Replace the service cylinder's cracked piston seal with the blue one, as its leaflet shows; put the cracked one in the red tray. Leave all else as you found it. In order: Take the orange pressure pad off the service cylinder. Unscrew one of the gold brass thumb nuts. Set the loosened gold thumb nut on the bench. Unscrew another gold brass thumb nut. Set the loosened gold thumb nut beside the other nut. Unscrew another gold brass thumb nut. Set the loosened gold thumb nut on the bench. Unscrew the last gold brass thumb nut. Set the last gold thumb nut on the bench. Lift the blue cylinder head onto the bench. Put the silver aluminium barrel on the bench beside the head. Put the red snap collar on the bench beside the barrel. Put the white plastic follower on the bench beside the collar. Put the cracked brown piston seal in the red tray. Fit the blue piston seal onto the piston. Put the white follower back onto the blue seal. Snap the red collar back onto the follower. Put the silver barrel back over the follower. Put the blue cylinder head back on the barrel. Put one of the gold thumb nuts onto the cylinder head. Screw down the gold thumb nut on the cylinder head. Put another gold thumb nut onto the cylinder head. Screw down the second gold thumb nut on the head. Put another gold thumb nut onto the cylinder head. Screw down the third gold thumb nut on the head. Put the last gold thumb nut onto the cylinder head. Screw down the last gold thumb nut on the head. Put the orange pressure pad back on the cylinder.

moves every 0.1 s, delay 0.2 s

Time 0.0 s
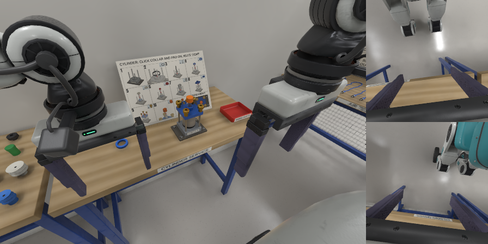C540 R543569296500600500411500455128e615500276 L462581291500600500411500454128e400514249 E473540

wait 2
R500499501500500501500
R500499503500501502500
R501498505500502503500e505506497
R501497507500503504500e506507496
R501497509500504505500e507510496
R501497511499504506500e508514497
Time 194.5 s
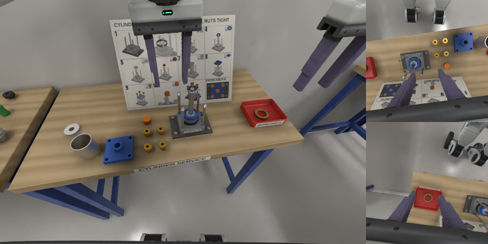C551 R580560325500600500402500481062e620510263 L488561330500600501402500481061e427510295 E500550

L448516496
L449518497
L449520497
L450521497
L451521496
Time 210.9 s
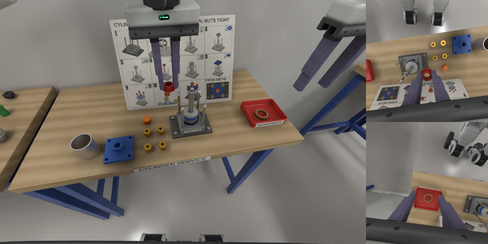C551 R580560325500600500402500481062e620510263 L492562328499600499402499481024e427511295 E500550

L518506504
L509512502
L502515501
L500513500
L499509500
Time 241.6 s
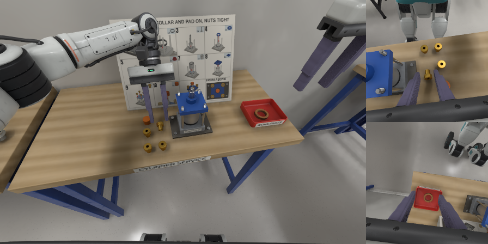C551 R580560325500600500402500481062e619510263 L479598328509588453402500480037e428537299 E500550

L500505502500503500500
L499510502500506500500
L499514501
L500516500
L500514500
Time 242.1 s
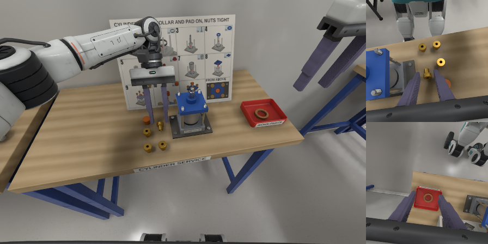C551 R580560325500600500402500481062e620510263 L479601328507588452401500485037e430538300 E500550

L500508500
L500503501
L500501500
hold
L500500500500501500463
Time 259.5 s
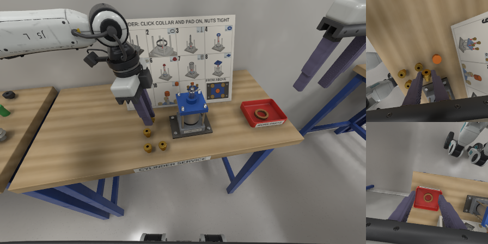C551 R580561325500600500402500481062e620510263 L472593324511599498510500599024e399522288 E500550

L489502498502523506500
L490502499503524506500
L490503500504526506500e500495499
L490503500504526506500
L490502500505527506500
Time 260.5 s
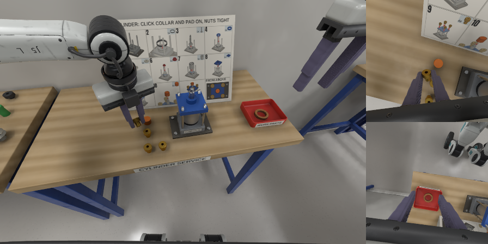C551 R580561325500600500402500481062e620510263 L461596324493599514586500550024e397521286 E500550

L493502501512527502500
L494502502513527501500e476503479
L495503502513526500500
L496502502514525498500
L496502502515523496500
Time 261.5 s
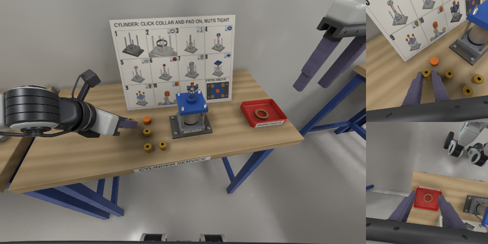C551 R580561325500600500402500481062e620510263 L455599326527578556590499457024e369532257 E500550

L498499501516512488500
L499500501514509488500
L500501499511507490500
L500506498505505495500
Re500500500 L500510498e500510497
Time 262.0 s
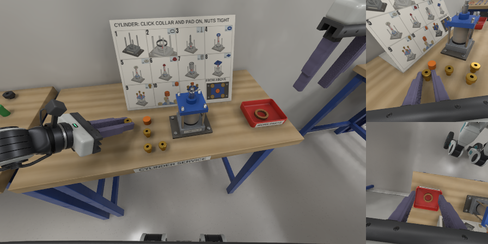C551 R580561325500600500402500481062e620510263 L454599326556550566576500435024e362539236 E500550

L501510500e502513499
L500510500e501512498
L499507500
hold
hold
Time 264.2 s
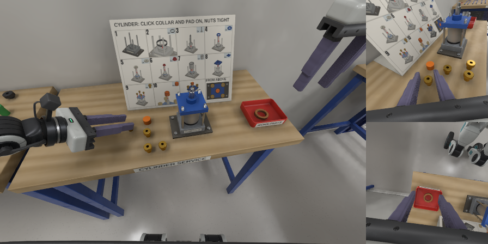C551 R580560325500600500402500481062e620510263 L454596326560556556568500427037e362540235 E500550

L502484499487512517500
L501484500487513519500
L501488500488513520500
L501493500489513521500e526480548
L499502500490513522500e530481546
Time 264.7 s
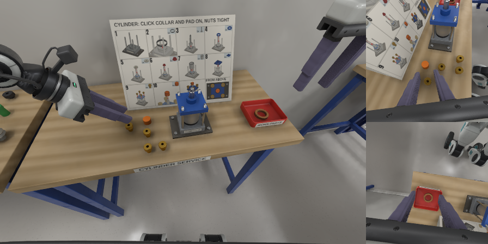C551 R580560325500600500402500481062e620510263 L455587325549583528550500413037e367536252 E500550

L497512500491512522500
L497519500493511520500
L496521499495511518500
L496518499496509516500
L496512499497507513500
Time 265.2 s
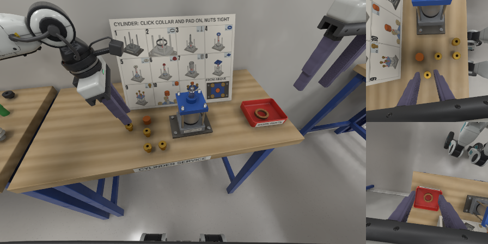C551 R580560325500600500402500481062e619510263 L454592325517598505528500404037e382528275 E500550

L497506500498505509500
hold
hold
hold
hold
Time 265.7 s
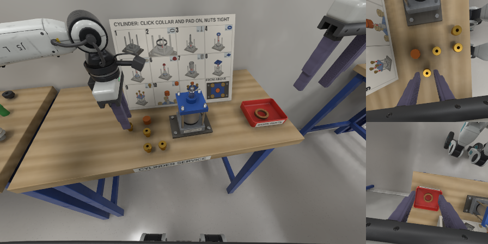C551 R580560325500600500402500481062e619510263 L453596325500600499519499402037e391527283 E500550

L500505500
L500510500
L500514500
L500515500
L500512499
L500507500
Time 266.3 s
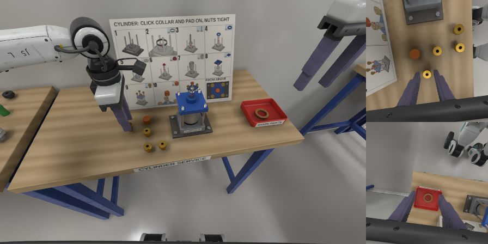C551 R580560325500600500402500481062e620510263 L453600325500600500519500402037e391529283 E500550

L500503501501500500500
hold
hold
L500500500500500500463
hold
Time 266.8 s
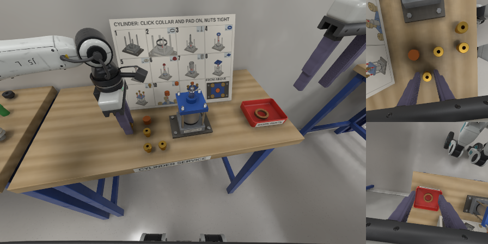C551 R580560325500600500402500481062e620510263 L453604325500600500519500402037e391530283 E500550

hold
hold
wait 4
L500496500
L500490500
L500482500
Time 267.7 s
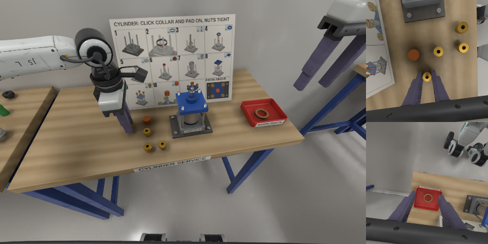C551 R580560325500600500402500481062e620510263 L453604325500600500519500402023e391530283 E500550

L501474499500499500500
L506465499500490500500
L513457500499480500500e512477505
L523456500499472500500
L531459500500467500500
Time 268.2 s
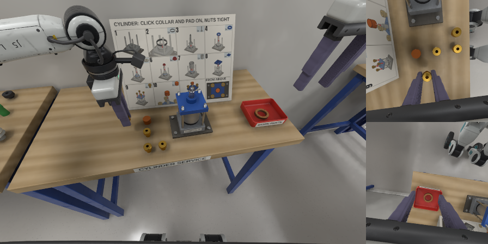C551 R580560325500600500402500481062e620510263 L454592325500600501525501403023e391526283 E500550

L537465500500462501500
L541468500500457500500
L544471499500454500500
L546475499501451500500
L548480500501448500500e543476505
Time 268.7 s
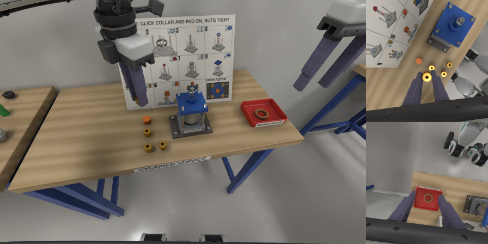C551 R580560325500600500402500481062e620510263 L471571325500600500579500438023e406513289 E500550

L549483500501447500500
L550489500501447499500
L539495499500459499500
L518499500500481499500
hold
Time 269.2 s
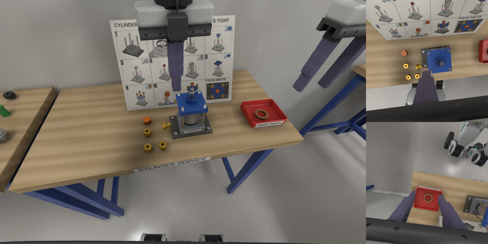C551 R580561325500600500402500481062e620510263 L497561325499600500595501530000e430502292 E500550

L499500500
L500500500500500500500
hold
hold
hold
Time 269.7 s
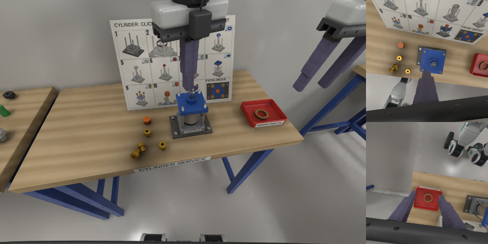C551 R580561325500600500402500481062e620510263 L502561325500600500589500546000e435501292 E500550

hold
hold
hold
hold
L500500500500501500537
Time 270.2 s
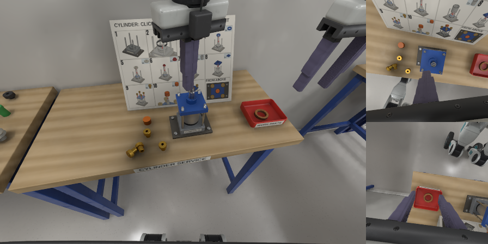C551 R580561325500600500402500481062e620510263 L502561325500600500589500546000e435501292 E500550

L497502498500506500500
L493505496500511500500
L490507494500515500500
L489508494500517500500
L489508493500520500500
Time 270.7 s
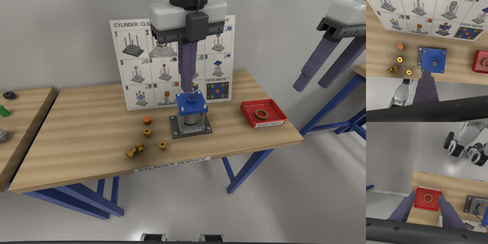C551 R580561325500600500402500481062e620510263 L500562324500600500593500538008e433502292 E500550

L488508493499522500500
L488508493499523500500
L489508494500525500500
L489508493500527500500
L489508493499528500500
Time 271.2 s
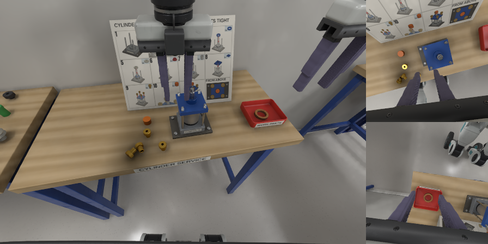C551 R580561325500600500402500481062e620510263 L494566320500600500600500500037e425506292 E500550

L489508493499529500500
L488509494500530501500
L488509494500532501500
L489508493499533501500
L489508493499534501500
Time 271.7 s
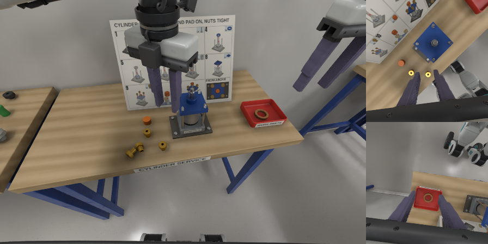C551 R580561325500600500402500481062e620510263 L488571316499600500586500449037e418510293 E500550

L489508493499534501500
L488509494499535501500e489506498
L488508494499535501500
L489508494499536501500
L489509494499536501500
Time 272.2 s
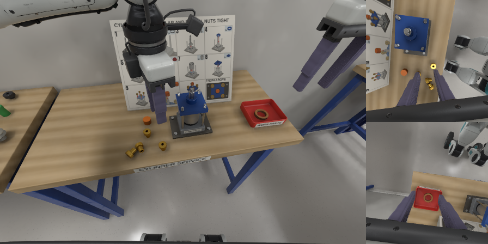C551 R580561325500600500402500481062e620510263 L482576313498600499537500407037e412515292 E500550

L489509494500536502500
L488509494500536502500
L488508494501536502500
L488508494501536502500
L489508495501535502500
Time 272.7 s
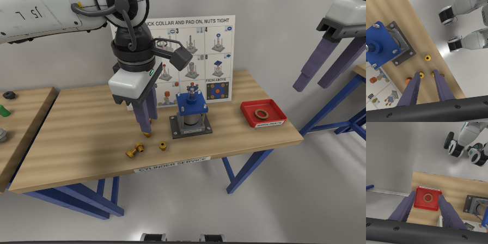C551 R580561325500600500402500481062e620510263 L476580310495600501477500403037e406520291 E500550

L490509495501534502500e490504495
L490509495502534502500
L489509495503534502500
L489509495502532502500
L490509495503531501500
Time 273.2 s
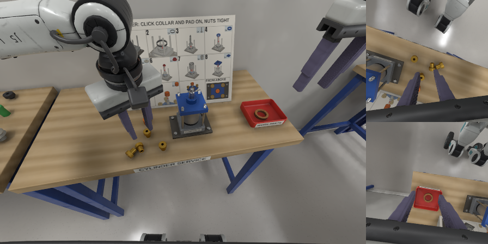C551 R580561325500600500402500481062e620510263 L470585307495600508418500443037e400523288 E500550

L491509495503530501500
L491509495504529501500
L491509495504527500500
L491509495504526500500
L491509495504524499500e478505480
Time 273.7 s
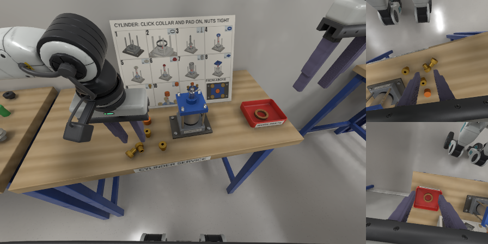C551 R580561325500600500402500481062e620510263 L464590304500599517400500498037e390528283 E500550

L492510495504522499500
L492510495505520499500
L493511495505519498500
L495509497505516497500
L498507499505513497500
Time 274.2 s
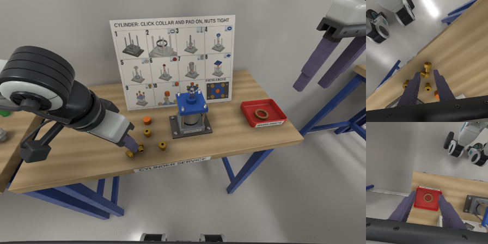C551 R580561325500600500402500481062e620510263 L460595301510597523409500541037e379532272 E500550

L500504500503508498500
hold
L500500500
hold
L499501500
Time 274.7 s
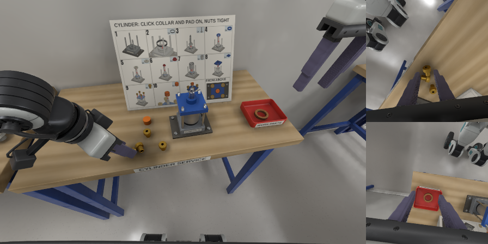C551 R580561325500600500402500481062e620510263 L459598300519595526419500558037e373535264 E500550

L499505499
L498510497499500501500
L498514498
L499516500
L500513500
L500508499
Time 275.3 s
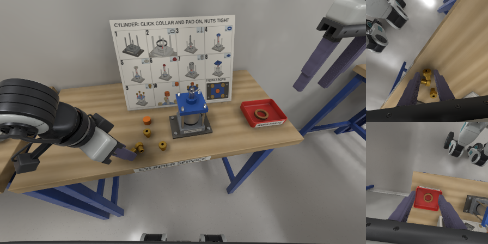C551 R580561325500600500402500481062e620510263 L458602300518595525419500558037e373537264 E500550

L500504500
hold
hold
L500499500500500500463
hold
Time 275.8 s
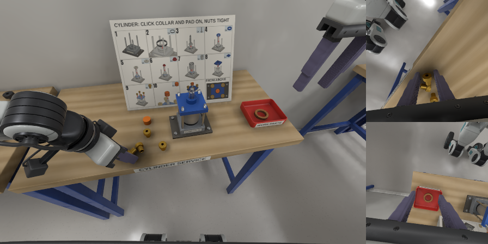C551 R580561325500600500402500481062e620510263 L458606300518595525419500558037e373539264 E500550

L500500500
hold
hold
hold
hold
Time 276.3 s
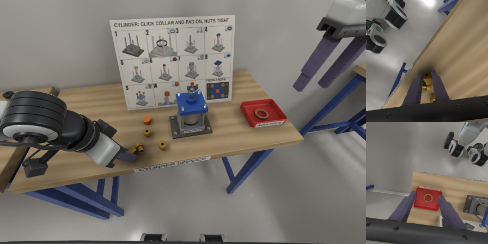C551 R580561325500600500402500481062e620510263 L458606300518595525419500558024e373539264 E500550

hold
L500493499
L500486499
L499483499
L499483500
L499488502498497501500
L497493504496493502500
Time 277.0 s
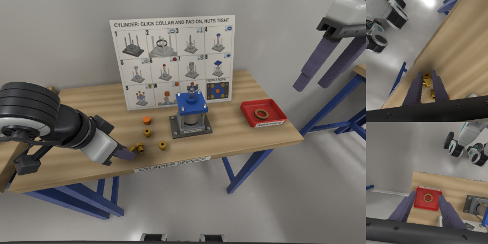C551 R580561325500600500402500481062e620510263 L458601299518595526419500558023e373537264 E500550

L497497504495490503500
L496498505495489503500
L496499505495487503500e511492513
L495500505494486503500e510493512
L496499505494485503500
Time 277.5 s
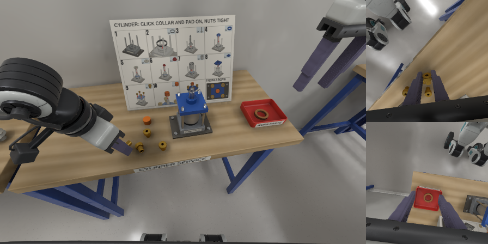C551 R580561325500600500402500481062e620510263 L456598301511597521412500547023e376535268 E500550

L496500504493484502500
L496500505493483502500
L496500505492482502500
L497499504492481501500
L497500503491480500500
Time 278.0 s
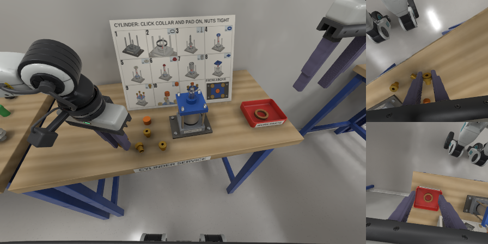C551 R580561325500600500402500481062e620510263 L454598303503599512403500522023e381532274 E500550

L497500503491480499500
L498500504491479499500
L498500504490479498500
L499500504490479497500
L499499504490478496500
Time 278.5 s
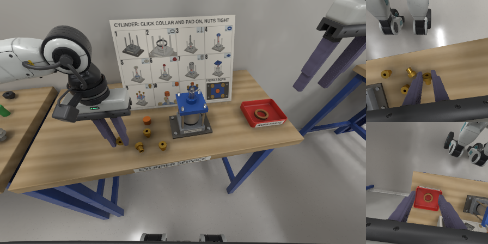C551 R580561325500600500402500481062e620510263 L452597306501600493402500481023e384533277 E500550

L500499503490478495500
L500500504490479494500e494503494
L500500505490479493500e493503494
L501500505490479492500e491505491
L502500505491479491500
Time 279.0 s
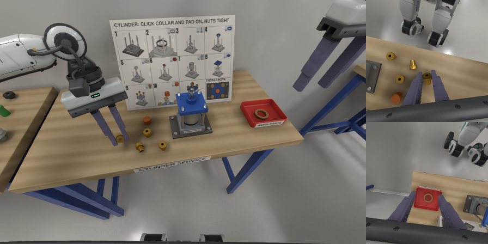C551 R580561325500600500402500481062e620510263 L452598308516596477417500444023e383536276 E500550

L502499506491479489500
L502499506491480488500
L502499506492481487500
L502499507493481486500
L502499507494482485500
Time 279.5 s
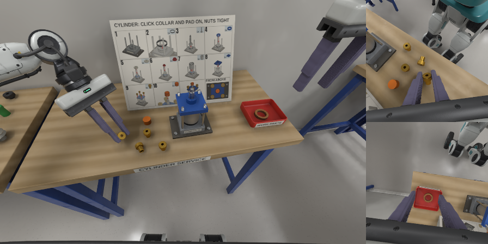C551 R580561325500600500402500481062e620510263 L453597311543586472446500416023e378539270 E500550

L502499508494483484500
L502499508495485483500
L502499508496486483500
L502499507497487482500
L501500507497488481500
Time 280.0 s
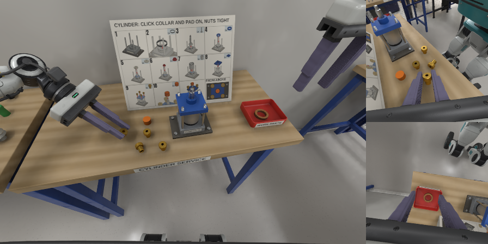C551 R580561325500600500402500481062e620510263 L454597314571568480473500404023e371545260 E500550

L501500506498489480500
L501502504499491481500
L500508503499495488500
L500513501
L501512500e502501504
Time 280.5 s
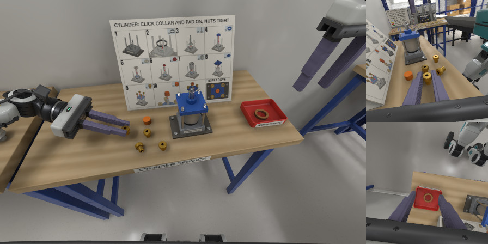C551 R580561325500600500402500481062e620510263 L455597318594535497497500400023e368551252 E500550

L501508499
L500503500
hold
hold
L500501500500500500514
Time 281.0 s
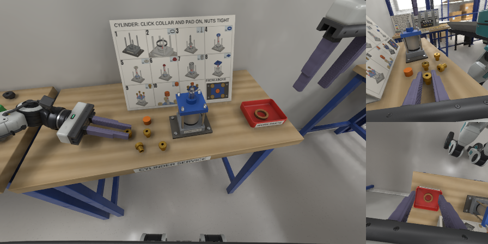C551 R580561325500600500402500481062e620510263 L455601319595531498498500400023e369553253 E500550

hold
hold
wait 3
L500497500
L500492500
L499485500
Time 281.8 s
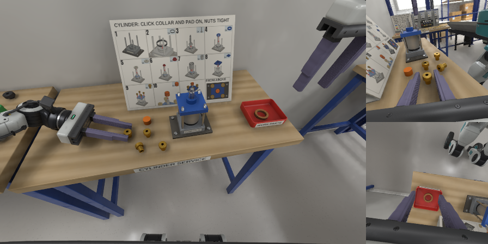C551 R580561325500600500402500481062e620510263 L455602318595531498498500400037e369553253 E500550

L500478500
L500476500
L500480500
L500488500500498506500
L499497502500494516500
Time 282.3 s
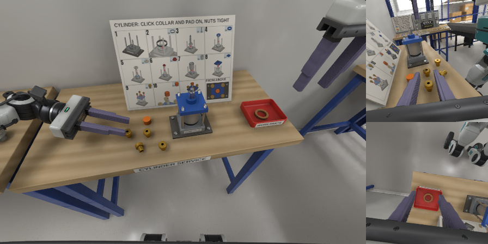C551 R580561325500600500402500481062e620510263 L455593319595532498498500400037e368550251 E500550

L497502502499490522500
L496503503498487523500
L496503503497485521500
L496502503496483520500
L496502503495482519500
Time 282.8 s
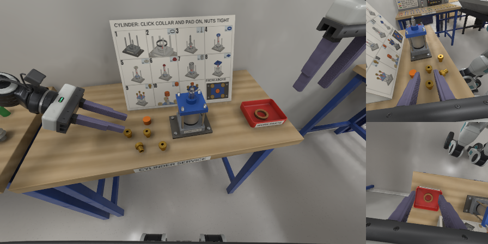C551 R580561325500600500402500481062e620510263 L454591319581557509512500401037e365543247 E500550

L496501503494481517500
L496501502493479516500
L496501502492478515500
Re500500500 L496501502492476513500e510490524
L497501501492475511500e512490526
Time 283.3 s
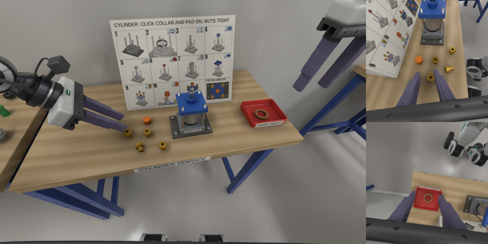C551 R580561325500600500402500481062e620510263 L452592321551582525545500411037e366538249 E500550

L498501500491475509500
L499502499491474508500
L499503499491473507500
L499502499491473505500
L499502498491473504500e517491522
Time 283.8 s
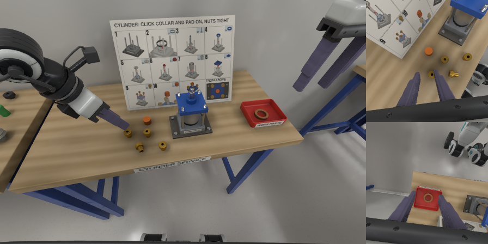C551 R580561325500600500402500481062e620510263 L451592321521594527580500440037e373534263 E500550

L499502498492472503500
L500502498493472502500
L501502498493472501500
L501502498493472500500
L501502498494472499500
